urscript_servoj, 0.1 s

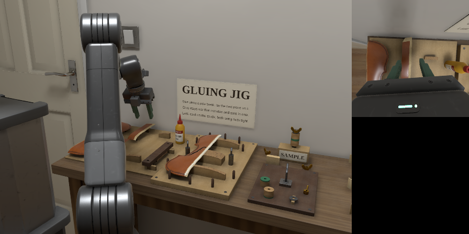R joints -37 39 69 -14 54 30, 627 301 91, 36 4 -93, 23 -97 5, 49. Torso joints 302. Base. Camera -416 -460 507, 82 48 -31, 50 -86 -1
servoj([-0.6539, 0.6766, 1.2047, -0.2402, 0.9502, 0.5260])
rq_move(142)
set_torso([0.302])
set_base([0.000, 0.000, 0.0000])

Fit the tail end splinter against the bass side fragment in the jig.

servoj([-0.6417, 0.6782, 1.2512, -0.1898, 0.8235, 0.6453])
